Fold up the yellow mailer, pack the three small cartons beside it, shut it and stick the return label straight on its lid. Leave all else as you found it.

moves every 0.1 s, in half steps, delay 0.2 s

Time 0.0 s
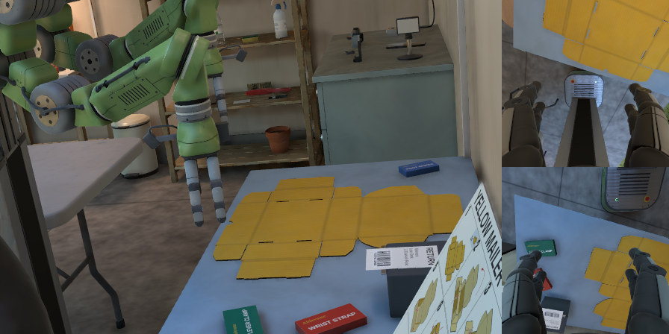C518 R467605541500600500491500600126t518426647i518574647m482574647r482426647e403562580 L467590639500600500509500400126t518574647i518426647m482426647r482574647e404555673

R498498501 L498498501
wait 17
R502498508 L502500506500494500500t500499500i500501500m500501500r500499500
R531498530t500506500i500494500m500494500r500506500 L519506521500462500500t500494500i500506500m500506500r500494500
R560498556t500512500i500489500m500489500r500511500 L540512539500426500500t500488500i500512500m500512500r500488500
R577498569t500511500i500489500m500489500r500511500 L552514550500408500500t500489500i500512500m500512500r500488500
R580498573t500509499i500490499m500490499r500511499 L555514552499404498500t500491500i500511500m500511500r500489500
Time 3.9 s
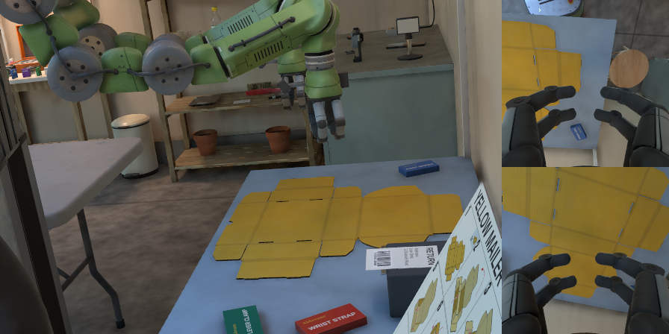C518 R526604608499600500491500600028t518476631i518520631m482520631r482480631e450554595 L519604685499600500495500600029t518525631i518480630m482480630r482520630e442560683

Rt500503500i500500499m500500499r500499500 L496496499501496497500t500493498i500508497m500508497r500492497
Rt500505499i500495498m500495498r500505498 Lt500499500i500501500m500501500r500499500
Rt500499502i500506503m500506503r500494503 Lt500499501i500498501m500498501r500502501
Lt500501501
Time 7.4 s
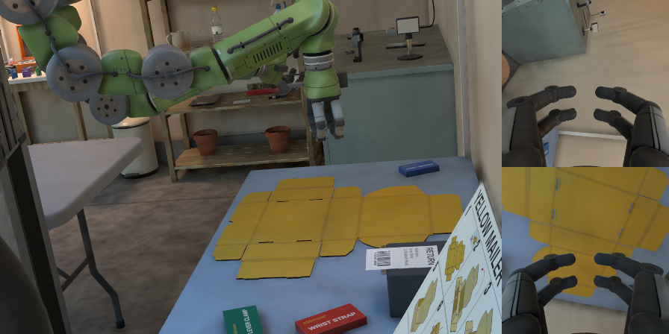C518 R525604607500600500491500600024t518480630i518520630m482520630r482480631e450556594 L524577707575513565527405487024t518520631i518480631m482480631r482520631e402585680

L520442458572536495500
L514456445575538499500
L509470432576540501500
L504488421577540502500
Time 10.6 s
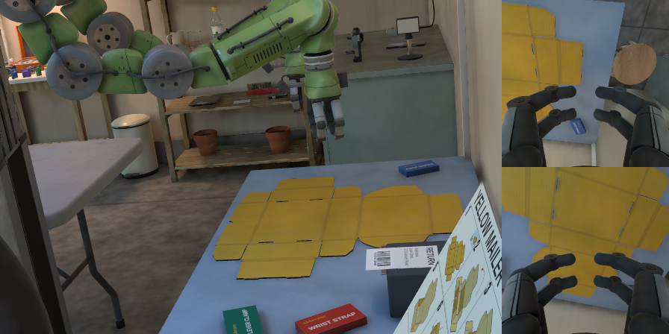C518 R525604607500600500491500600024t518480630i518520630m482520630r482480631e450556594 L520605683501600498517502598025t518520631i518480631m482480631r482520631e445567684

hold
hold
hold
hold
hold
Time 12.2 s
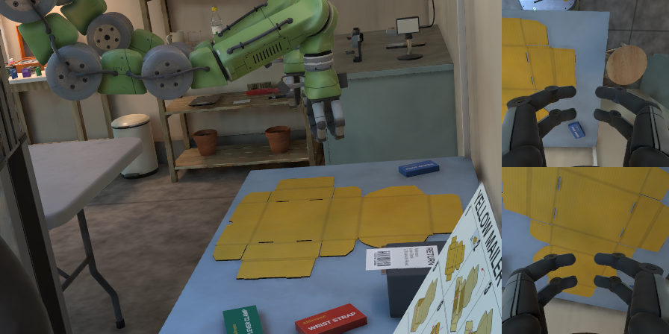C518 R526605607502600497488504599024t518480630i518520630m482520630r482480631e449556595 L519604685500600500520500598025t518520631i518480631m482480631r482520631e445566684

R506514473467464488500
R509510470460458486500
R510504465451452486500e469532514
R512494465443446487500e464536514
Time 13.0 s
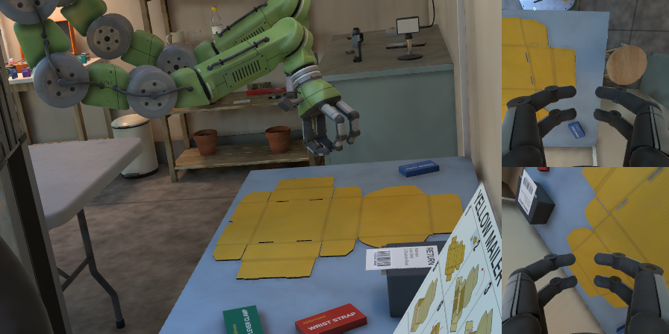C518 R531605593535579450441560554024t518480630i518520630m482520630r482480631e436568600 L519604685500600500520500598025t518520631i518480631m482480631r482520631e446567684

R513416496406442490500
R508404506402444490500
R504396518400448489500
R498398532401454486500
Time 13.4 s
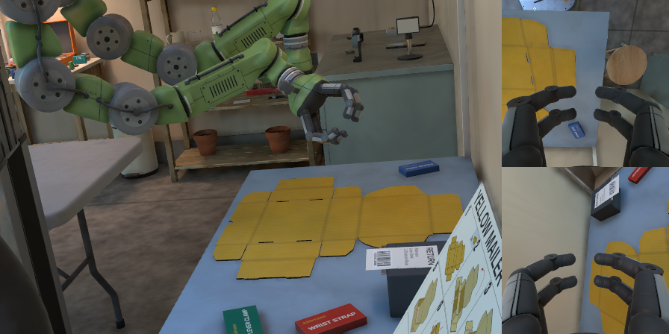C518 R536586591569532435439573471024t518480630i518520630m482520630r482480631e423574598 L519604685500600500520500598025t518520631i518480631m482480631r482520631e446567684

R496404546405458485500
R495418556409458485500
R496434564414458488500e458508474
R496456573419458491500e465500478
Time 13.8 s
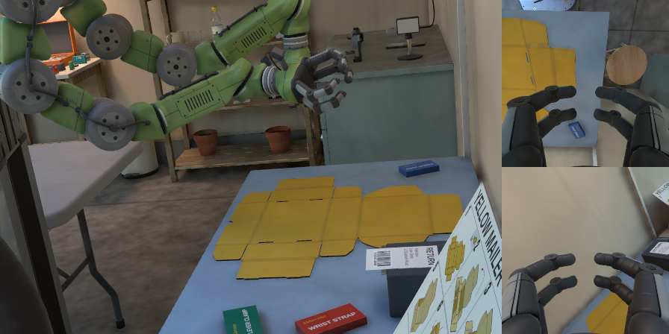C518 R537567598586490450459543420024t518480630i518520630m482520630r482480631e413579594 L519604685500600500520500598025t518520631i518480631m482480631r482520631e446567684

R500480578425458497500e473500481
R505504578430458504500e482502485
R508522577432458512500e492496490 Le502500499
R513542573436460517500e500496494
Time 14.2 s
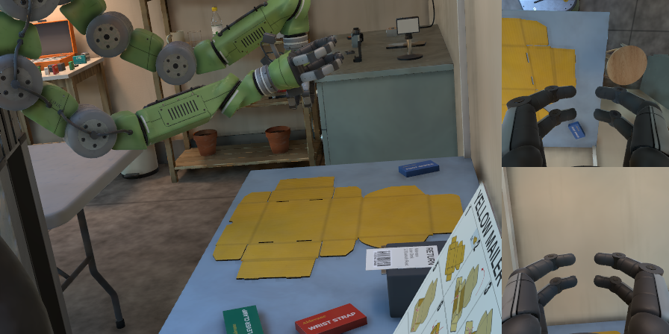C518 R537559615595469490487492401024t518480630i518520630m482520630r482480631e407579590 L519604685500600500520500598025t518520631i518480631m482480631r482520631e445566684

R513558567440462522500e510496497
R513568561438464524500e519492500 Le502500499
R511576553437464527500
R510584543436464529500
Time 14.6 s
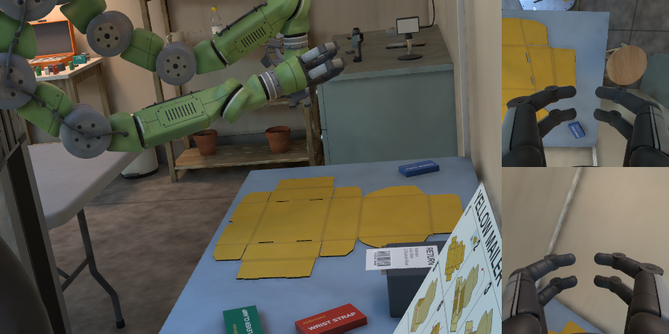C518 R540569631595485527517450415024t518480630i518520630m482520630r482480631e408577589 L519604685500600500520500598025t518520631i518480631m482480631r482520631e445566684

R508580537435462527500
R504578530435462525500
R497574524434460524500
R494566513435458521500
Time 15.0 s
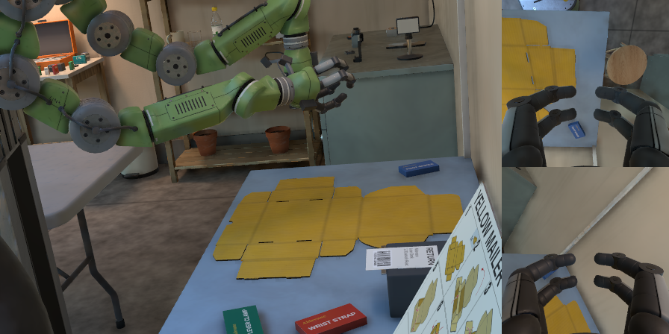C518 R542590642582525551549422460024t518480630i518520630m482520630r482480631e415575590 L519604685500600500520500598025t518520631i518480631m482480631r482520631e445566684

R488556502437456520500
R483548493439454520500
R479540482443456519500
R478532471445456518500
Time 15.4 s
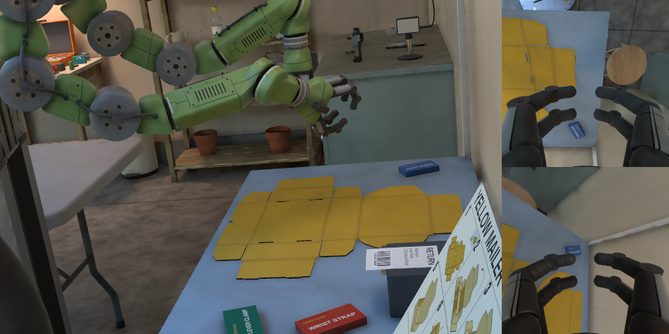C518 R540603644563556554562422507024t518480630i518520630m482520630r482480631e426569592 L519604685500600500520500598025t518520631i518480631m482480631r482520631e445566684

R477522461449456517500e553472508
R477514455451456518500e551474507
R475508449455458517500
R477500449459462516500
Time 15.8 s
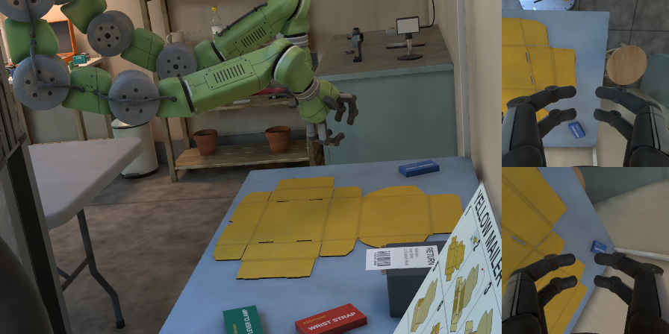C518 R535610637539581544560441554024t518480630i518520630m482520630r482480631e436564593 L519604685500600500520500598025t518520631i518480631m482480631r482520631e445567684

R476494447461464517500
R480488445465466516500
R483484447469470514500
R484482451471472516500
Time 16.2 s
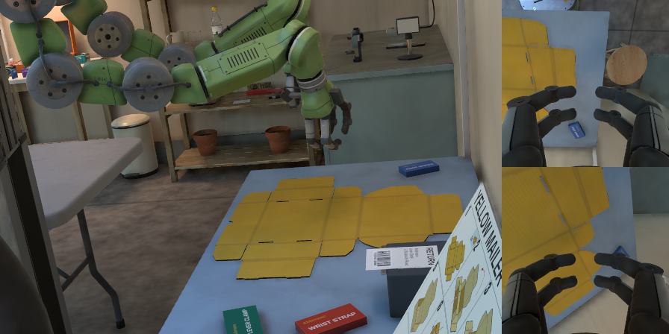C518 R530610624518595525544470585024t518480630i518520630m482520630r482480631e442558594 L519604685500600500520500598025t518520631i518480631m482480631r482520631e445567684

R485480454475476514500e528478503
R487482460478478511500e524484503
R489484466482482510500e520484502
R491484471486486509500e518482503
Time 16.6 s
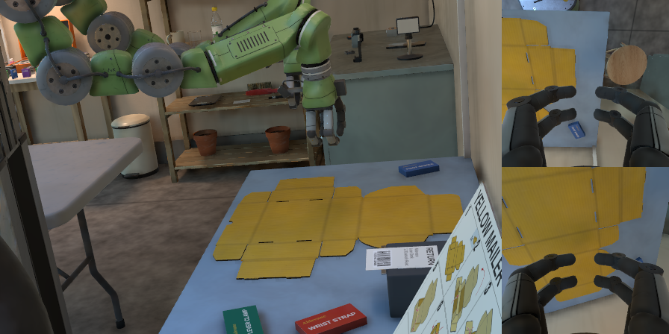C518 R527607614507599511531488594024t518480630i518520630m482520630r482480631e447553594 L519604685500600500520500598025t518520631i518480631m482480631r482520631e445567684

R492486475487488506500e515488501
R494490483491492505500
R497492490494496502500
R497496497498498501500
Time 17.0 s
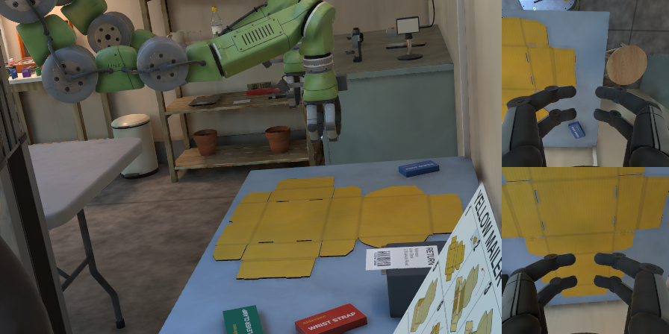C518 R525604608501600501521499598024t518480630i518520630m482520630r482480631e449551594 L519604685500600500520500598025t518520631i518480631m482480631r482520631e445567684

hold
hold
hold
B502501491
R497498499 B506502475
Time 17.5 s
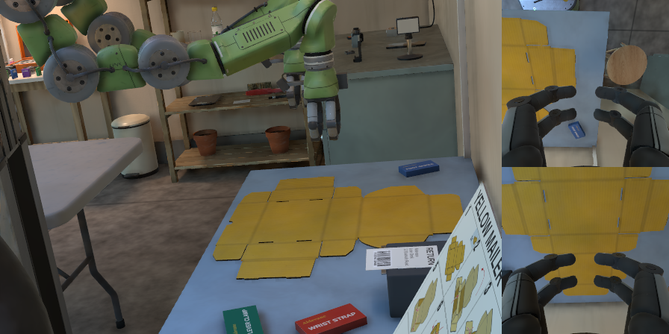C518 R525604607500600500520500598024t518480630i518520630m482520630r482480631e449551594 L519604685500600500520500598025t518520631i518480631m482480631r482520631e445567684

B510504457
B513504444
B515505436
B515505437
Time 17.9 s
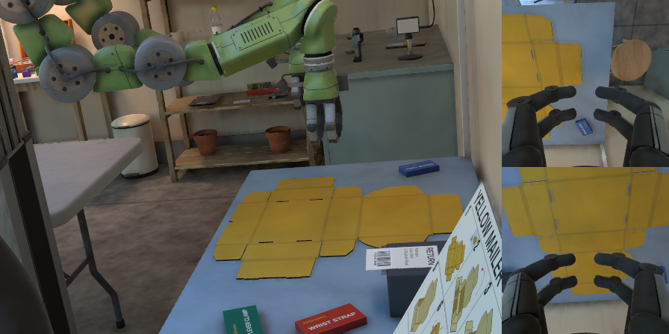C518 R525603596500600500528500596024t518480630i518520630m482520630r482480631e448550587 L525604673500600500528500596025t518520631i518480631m482480631r482520631e454567677

B513504444
B509503457
B505502475
hold
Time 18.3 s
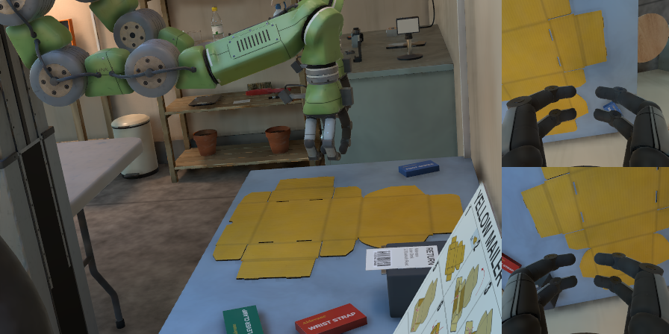C518 R523604571500600500544500590024t518480630i518520630m482520630r482480631e445551577 L536604647500600500544500590025t518520631i518480631m482480631r482520631e465567665

hold
hold
L498498501
hold
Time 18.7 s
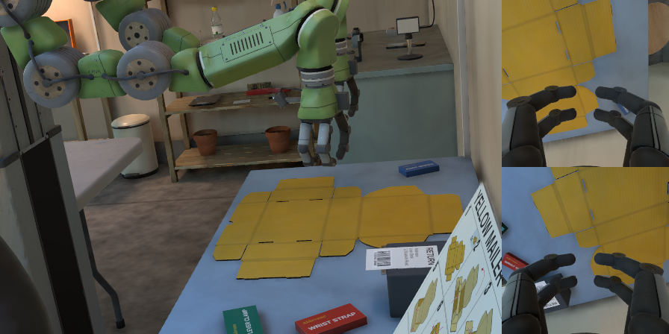C518 R521604568500600500547500588024t518480630i518520630m482520630r482480631e445551576 L537604644500600500547500588025t518520631i518480631m482480631r482520631e466567663

hold
hold
hold
hold
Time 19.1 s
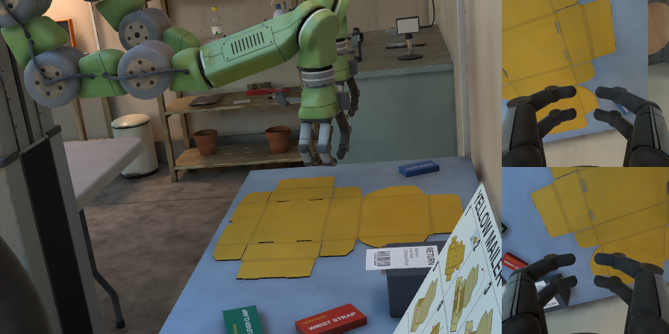C518 R522604568500600500547500588024t518480630i518520630m482520630r482480631e445551576 L537604643500600500547500588025t518520631i518480631m482480631r482520631e466567663

R498494501 L497494502
R498484501e504484499 L498482501e504482499
R497472499e504472499 L497472499e502470499
R497470499e504470499 L497470499e502468499
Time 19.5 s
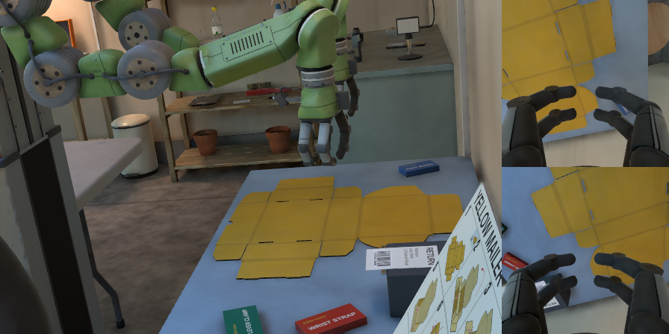C518 R521603568500600500547500589024t518480630i518520630m482520630r482480631e445549576 L537603644500600500547500588025t518520631i518480631m482480631r482520631e466566663

R496484501e504482499 L494482502
L496492501
hold
hold
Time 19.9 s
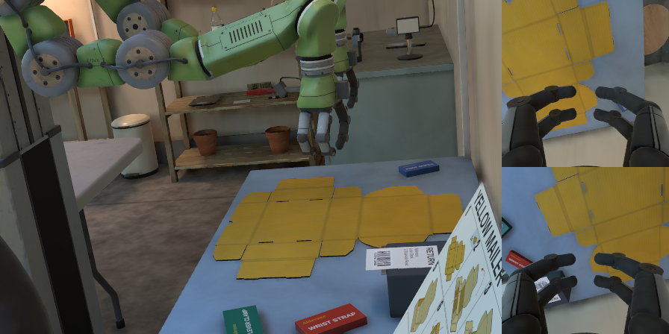C518 R521599568500600500547500588024t518480630i518520630m482520630r482480631e445545576 L537599644500600500547500588025t518520631i518480631m482480631r482520631e466561663

hold
R495536493508492497500 L498536508494492502500
R492574488514484495500 L497574514486484505500
R491596484517480493500 L498594518483480507500
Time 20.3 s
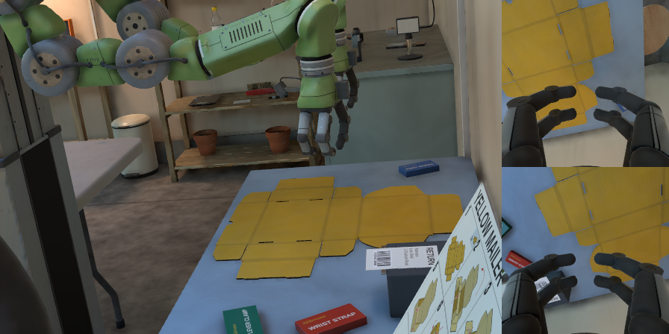C518 R522599568500600501546499589024t518480630i518520630m482520630r482480631e444547576 L537599643500600499546500589025t518520631i518480631m482480631r482520631e466562664

R495592486516480491500 L500592517482480505500
R494594485517482493500 L500594517482480505500
R494592485517482493500 L500594517483480504500
R493592486516480491500 L500594517482480502500
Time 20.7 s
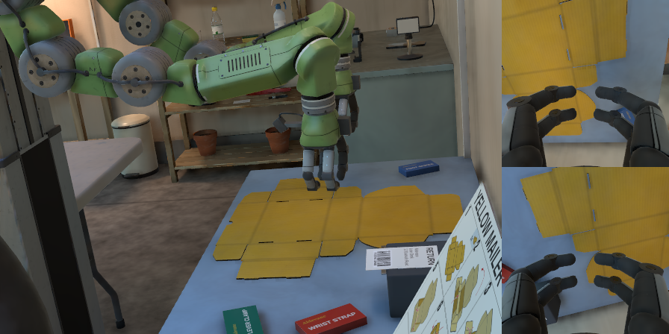C518 R521619565503599513533487594024t518480630i518520630m482520630r482480631e443555572 L537619647496599487533513593025t518520631i518480631m482480631r482520631e464567670

R493588486516482491500 L499588516482482502500
R494556492510490493500 L498554511489488502500
R498518497 L499518506
R497500499
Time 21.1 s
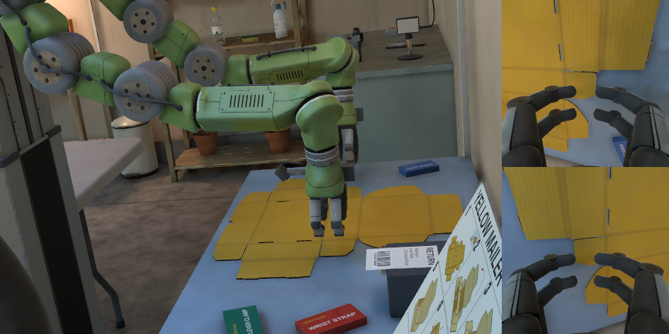C518 R520638562504597525520474595024t518480630i518520630m482520630r482480631e444559567 L538638649494597475520526595025t518520631i518480631m482480631r482520631e465567673

R496498501500500500500
L496498501
hold
hold
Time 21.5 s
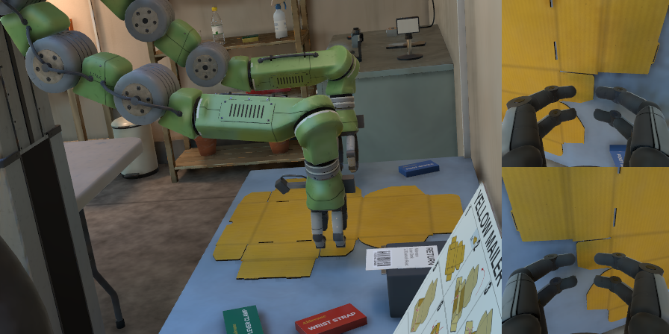C518 R520638562505597525519474595024t518480630i518520630m482520630r482480631e444559567 L538638650495597475519526595025t518520631i518480631m482480631r482520631e464567674

hold
R498526501 L497526499
R497550502 L497550499
R497546502 L497546499
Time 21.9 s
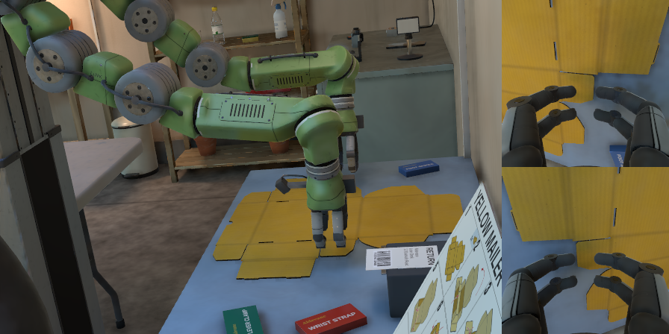C518 R520639562505597525520474595024t518480630i518520630m482520630r482480631e445559567 L538639649495597475519526595025t518520631i518480631m482480631r482520631e465567674

R499526503 L499526498
R499516503 L497516499
R497512502 L496512501
R497510502 L494512499
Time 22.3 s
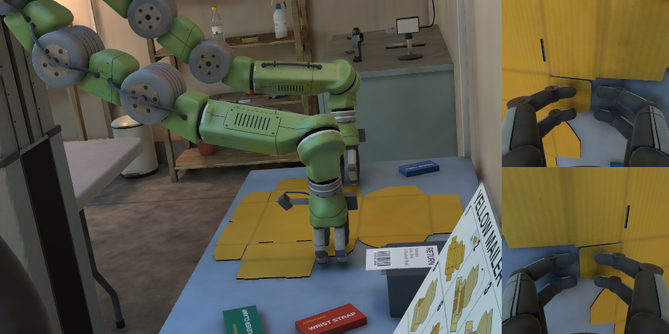C518 R520648563505597525520474595024t518480630i518520630m482520630r482480631e447559566 L538647649494597475519526595024t518520630i518480631m482480631r482520630e467565673

R497510502
hold
Rt500499501
L494510499t500501502r500501501
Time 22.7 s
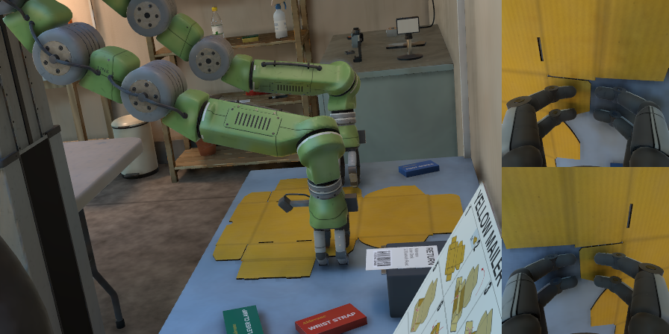C518 R520648562505597524520475595023t518481630i518520630m482520630r482481630e448559566 L538648649495597476519525595023t518519630i518480631m482480631r482520630e468564673

Rt500499502
Rr500498501 Lt500502502
R497506509t500498502 L493508493
R499506516t500498502 L491506487t500502502r500501501
R498504518r500499501 L490506482r500501501
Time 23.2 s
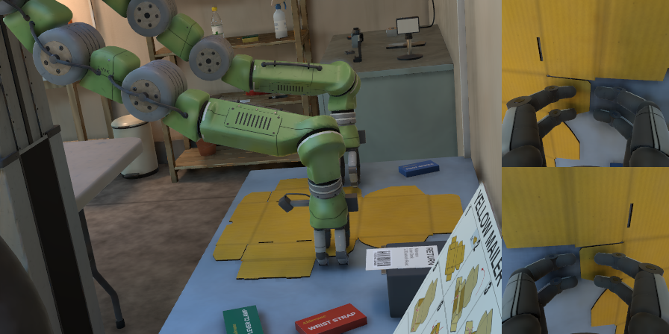C518 R520648563505597524520476595024t518480630i518520630m482520630r482480630e448559567 L538648649495597476519524595024t518520630i518480631m482480631r482520630e468564673

R498502518 L491504484
R497500514 L492502488
R496498508t500501501 L493498493
R496492505 L493492497
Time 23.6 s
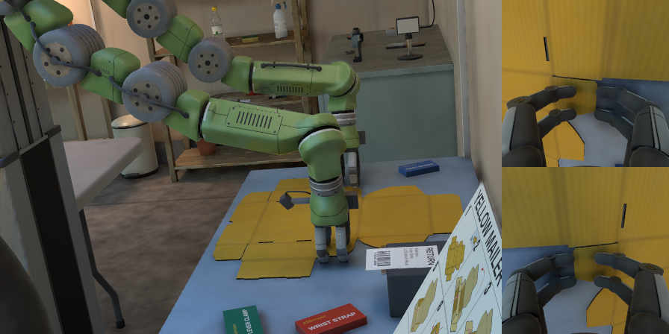C518 R521647565505597524519475595026t518477632i518520630m482520630r482478631e448559568 L538647647495597476519525595026t518522631i518480631m482480631r482522631e467565672

R495484503t500503499r500503499 L494486499497500499500t500497500r500498500
R497474507t500504499 L495476496r500497499
R498468508t500504498r500503499 L494468492t500496499r500496499
R499466513t500505498r500503499 L493464486t500496498
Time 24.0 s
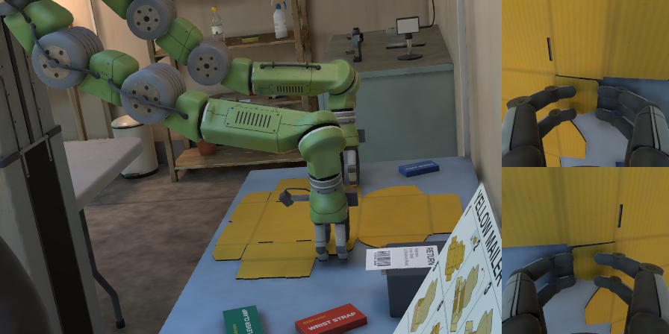C518 R521645565505597525519475595026t518477632i518520630m482520630r482478632e446560568 L537645647495597475519525595027t518523633i518480631m482480631r482522632e465567672

R501466519r500504499 L493466483r500496498
R501468523t500505498r500504499 L493468478t500495497r500496498
R502472528t500505498r500504499 L492472474r500496498
R503478529 L492476471
